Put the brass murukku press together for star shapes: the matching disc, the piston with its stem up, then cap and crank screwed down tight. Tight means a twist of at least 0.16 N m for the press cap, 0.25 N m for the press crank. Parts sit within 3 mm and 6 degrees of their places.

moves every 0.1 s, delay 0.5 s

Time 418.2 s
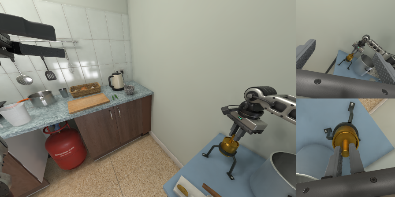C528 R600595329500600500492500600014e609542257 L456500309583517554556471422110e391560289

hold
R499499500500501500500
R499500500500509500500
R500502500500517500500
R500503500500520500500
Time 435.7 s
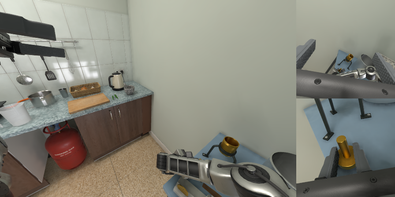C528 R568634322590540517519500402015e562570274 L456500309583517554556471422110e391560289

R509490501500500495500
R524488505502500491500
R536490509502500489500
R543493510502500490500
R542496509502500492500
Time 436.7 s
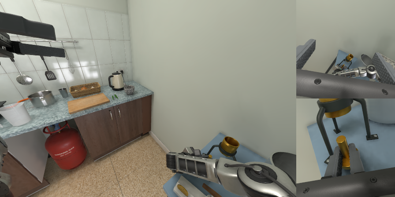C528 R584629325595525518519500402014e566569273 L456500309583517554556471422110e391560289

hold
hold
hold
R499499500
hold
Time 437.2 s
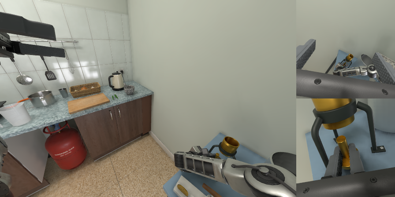C528 R592629327596523518519500402014e570569273 L456500309583517554556471422110e391560289

hold
hold
R509499501
R517499503
R523498504
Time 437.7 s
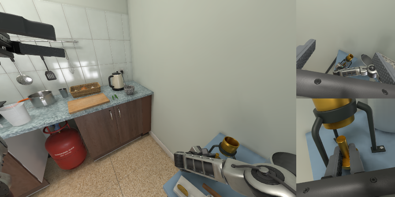C528 R592629327596523518519500402014e570569273 L456500309583517554556471422110e391560289

R522498504
R516497503
R509496502
R504494501
R502493500
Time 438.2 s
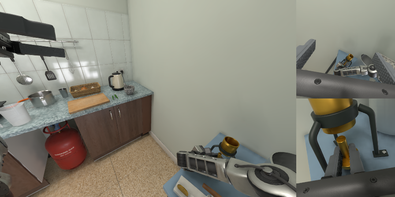C528 R598629328596523518519500402014e573568272 L456500309583517554556471422110e391560289

R501493499
R501493500
R501494500
R501495500
R502497500
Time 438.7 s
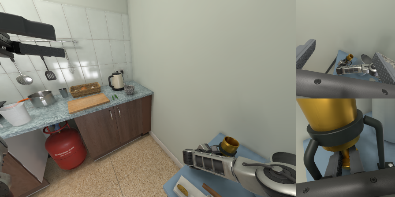C528 R603627329596523518519500402014e576566272 L456500309583517554556471422110e391560289

R502499501
R501500501
R500502500
R499504500
R499506500
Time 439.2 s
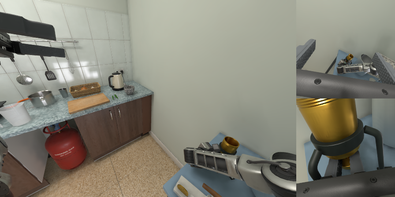C528 R604624329596523518519500402014e578564272 L456500309583517554556471422110e391560289

R499507500
R499507499
R496505499
R491503498
R482501497
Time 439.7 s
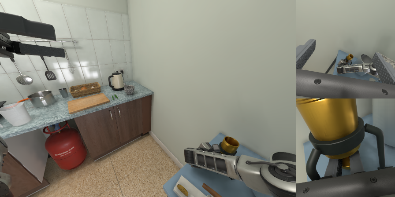C528 R604626329596523518519500402014e577565272 L456500309583517554556471422110e391560289

R474500495
R472500495
R473500495
R468500493500501502500
R461501492500500504500
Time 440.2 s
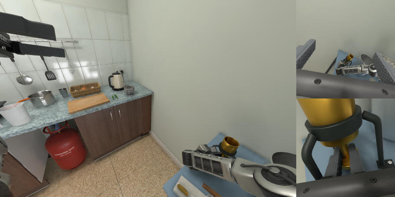C528 R601629329596523518519500402014e574568272 L456500309583517554556471422110e391560289

R459501491499500506500
R461503491498500508500
R469506493498500509500
R478509495499500508500
R488509498499500505500
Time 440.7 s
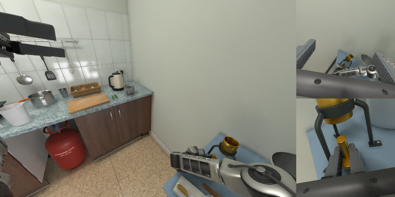C528 R583629325595526518518500402014e567569273 L456500309583517554556471422110e391560289

R494507499499500503500
R498504500
hold
hold
hold
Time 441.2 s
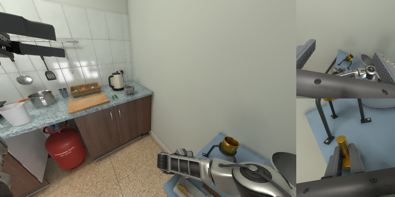C528 R569633322591539517518500402014e563569274 L456500309583517554556471422110e391560289

R500500500
hold
hold
hold
R500500500500500500514
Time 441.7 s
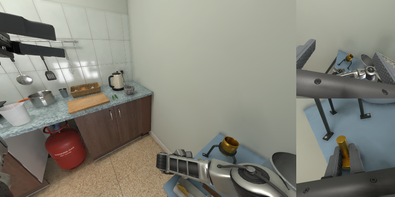C528 R568634322590540517518500402014e562570274 L456500309583517554556471422110e391560289

hold
hold
hold
hold
hold
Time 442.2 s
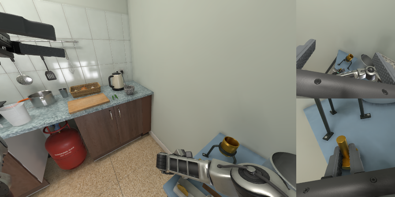C528 R568634322590540517518500402014e562570274 L456500309583517554556471422110e391560289

hold
hold
R500500500499500503500
R499499499498500511500
R499498499497500517500
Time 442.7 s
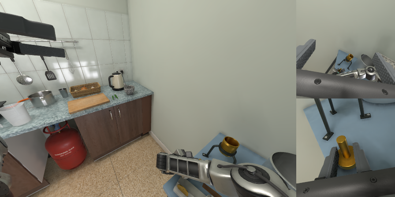C528 R568634322590540517518500402028e562570274 L456500309583517554556471422110e391560289

R500497500497500519500
R499497500497500519500
R499497500496500519500
R499497500496500519500
R499497500497500519500
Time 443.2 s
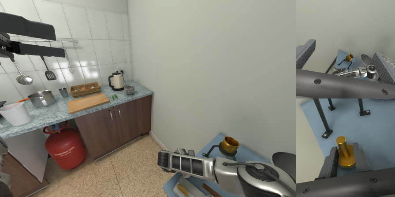C528 R567633322583553516518500402028e569567274 L456500309583517554556471422110e391560289

R499497500497500518500
R499497500496500518500
R499497500496500519500
R499497500496500519500
R499498499497500519500
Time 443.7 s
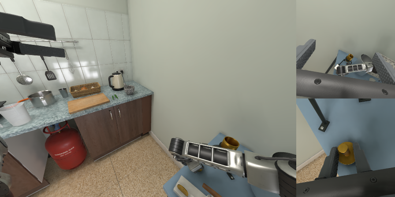C528 R567632322562577512519500402028e581562272 L456500309583517554556471422110e391560289

R499498499497500519500
R499497500496500519500
R499497500496500519500
R499498500497500516500
R500499500
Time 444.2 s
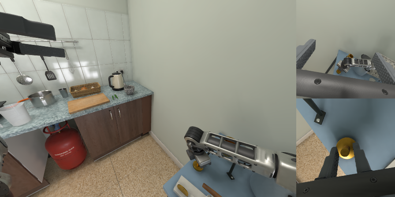C528 R566630322532595506519500402028e593559266 L456500309583517554556471422110e391560289

R500499500500500502500
hold
R500500500500501500482
hold
hold
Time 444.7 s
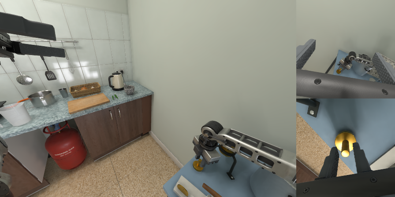C528 R566629322501600500519500402028e600561260 L456500309583517554556471422110e391560289

hold
R500501500500499500495
hold
R500501500500500500500
hold
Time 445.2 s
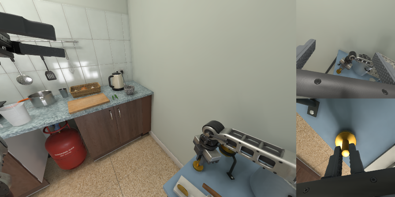C528 R566629322500600500518500402014e601561260 L456500309583517554556471422110e391560289

hold
R501489499
R503476500500499500500
R509459503500495500500
R515449504500492500500
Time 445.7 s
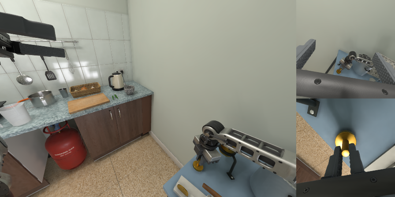C528 R566629322500600500519500402014e601561260 L456500309583517554556471422110e391560289

R519446505500490500500
R520447505500490500500
R521447504500490500500
R523448505500489500500
R530455507500488500500
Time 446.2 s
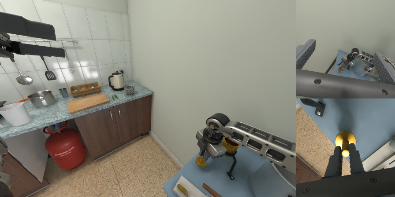C528 R570614322500600500525500403014e604554259 L456500309583517554556471422110e391560289

R537464508500488500500
R543484509500489500500
R543502509500490500500
R530512506500493499500
R514511503
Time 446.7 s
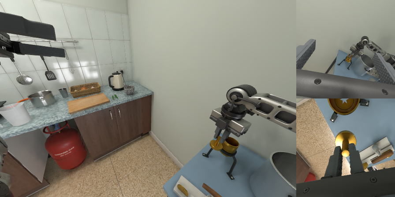C528 R582587325500600500544500410014e608540258 L456500309583517554556471422110e391560289

R504507501
R500502500500500500500
hold
hold
R500501500
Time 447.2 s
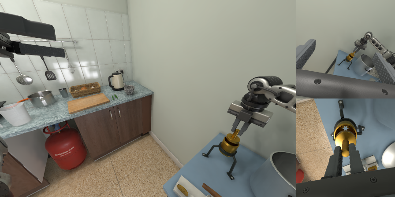C528 R599585329500600500557500418014e608538258 L456500309583517554556471422110e391560289

R500505501
R500511501
R500516500
R500524499
R500530500
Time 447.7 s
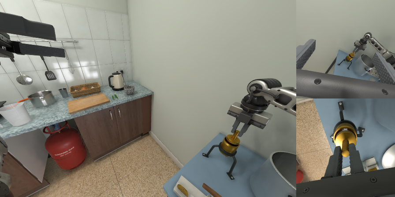C528 R600587329500600500557500418014e608539258 L456500309583517554556471422110e391560289

R500529500
R499524500
R499515500
R500508500
hold
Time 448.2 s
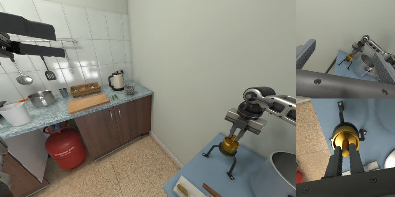C528 R600596329500600500557500418014e608543257 L456500309583517554556471422110e391560289

hold
hold
R500500500500500500510
R500500500500500500505
hold
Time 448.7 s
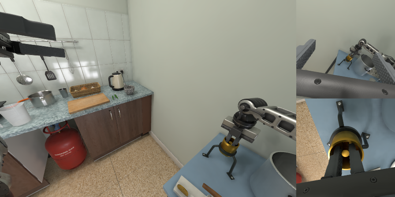C528 R600606329500600500557500418014e607548257 L456500309583517554556471422110e391560289

hold
R499494499
R499483499
R501472494500498500500
R503465483500496500500
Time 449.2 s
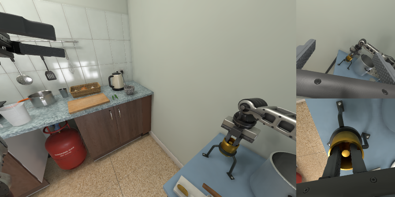C528 R600606329500600500557500418019e608548257 L456500309583517554556471422110e391560289

R506470469500493500500
R508485455500490501500
R509497447500488501540
R508501444499487500540
R508501444499487500540
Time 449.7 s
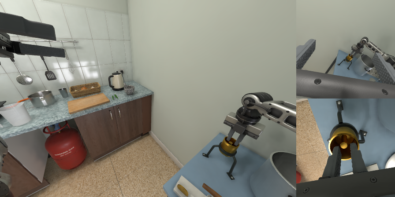C528 R600595326500600500559500419019e611543254 L456500309583517554556471422110e391560289

R508501444499487500528
R509502444499487501500
R509503444499487501500
R509506445500487500500
R508510446500487500500
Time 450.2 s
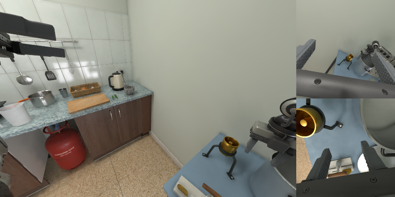C528 R604591299500600501575500434068e624542230 L456500309583517553556471422110e391560289

R508515447499487500500
R508520449499487500500
R508523450499488500500
R507525451499488501500
R507527452500487500500
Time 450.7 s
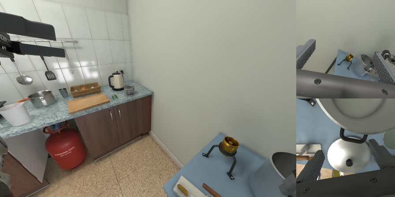C528 R609593272500600501587500451086e628541205 L456500309583517553556471422110e391560289

R508527452500487500500e478487460
R508527452500488500500e476488463
R507527453500488500500
R507527452500487500500
R508526453500487500500
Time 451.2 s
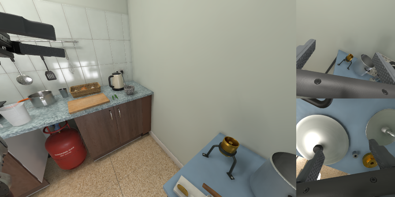C528 R613605245500600500596500473086e622536177 L456500309583517554556471422110e391560289

R507524458499489500500
R505519467499491500500
R503511479500494500500
R502504491
hold
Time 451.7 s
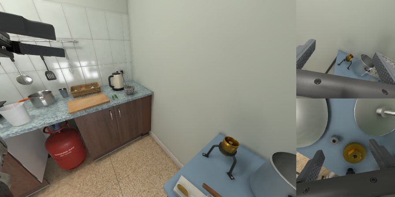C528 R617621217500600500600500499086e607526157 L456500309583517554556471422110e391560289

hold
hold
hold
hold
R500500501
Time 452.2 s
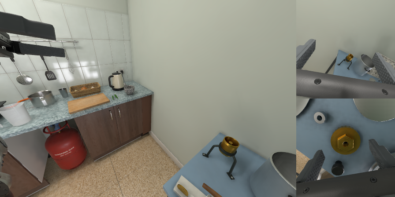C528 R619626207500600500600500508086e604523155 L456500309583517554556471422110e391560289

hold
hold
hold
R500516499e506508503
R500530497
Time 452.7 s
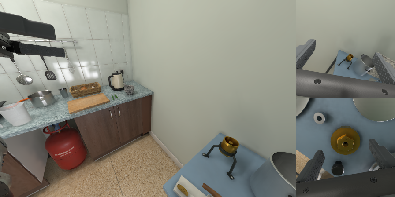C528 R619626207500600500600500508086e605523155 L456500309583517554556471422110e391560289

R500531498
R500523498
R500512499
R500504500
hold
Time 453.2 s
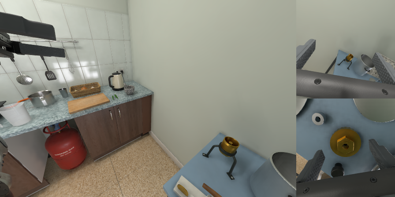C528 R619633207500600500600500508086e608527157 L456500309583517554556471422110e391560289

R499500500500500500479
hold
hold
hold
hold
